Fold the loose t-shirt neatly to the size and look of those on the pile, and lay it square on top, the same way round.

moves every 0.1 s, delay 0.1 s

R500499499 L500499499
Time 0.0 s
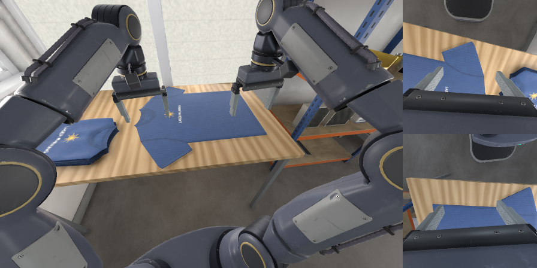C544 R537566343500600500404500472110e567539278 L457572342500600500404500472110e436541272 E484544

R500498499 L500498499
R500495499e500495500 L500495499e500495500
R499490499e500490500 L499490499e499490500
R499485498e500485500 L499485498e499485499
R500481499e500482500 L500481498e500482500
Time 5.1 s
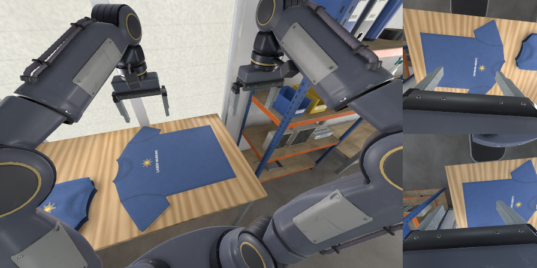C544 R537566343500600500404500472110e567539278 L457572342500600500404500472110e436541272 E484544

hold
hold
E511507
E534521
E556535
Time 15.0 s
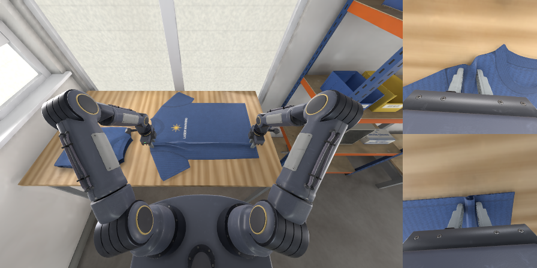C554 R577690365500600500501500400027e585570318 L424690365500600500500500600027e414570318 E500554

hold
hold
R500502498500500500494 L500503498499500501494
hold
R500503499
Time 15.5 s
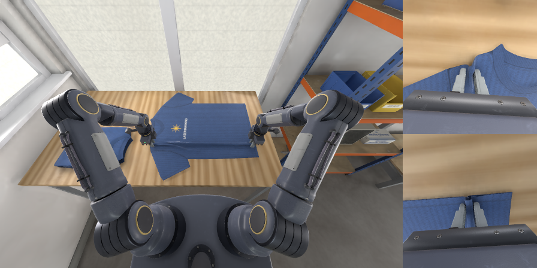C554 R577690365500600500501500400017e585570318 L424690365500600500500500600017e415570318 E500554

hold
R500503498500500500495 L500502498500500500495
hold
L500503497
hold
R500503498499500500495 L500503498499500500495
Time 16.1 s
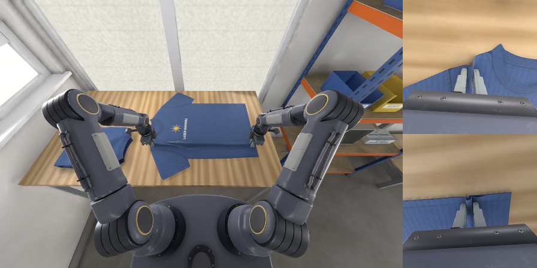C554 R577690365500600501500501400013e585569318 L424690365500600501500499600013e415569318 E500554

hold
L500503498
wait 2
R500502498
hold
R500503498
hold
L500502498
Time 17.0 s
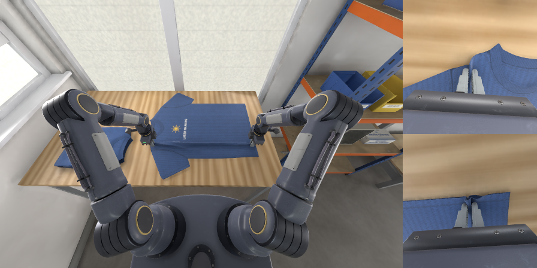C554 R577690365500600500500500400008e585570318 L424690365500600500500500600007e415570318 E500554

hold
L500503498
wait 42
L500502498
hold
L500503498
hold
hold
R500501498 L500501498
R500499499 L500499498
R501495499 L500496499500500499500
R501491500 L500492500
R501488501500501500495 L499488501500500500495
R501486502 L499485503
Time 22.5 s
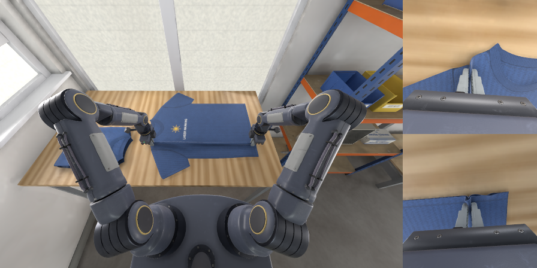C555 R577688365500600500500500400007e585569316 L424688365501600500500500600006e414569316 E500554

R501485503 L500485504
R501484504 L499485504
R501485505 L499485504
R500486505 L499485505
R500488504 L500488504
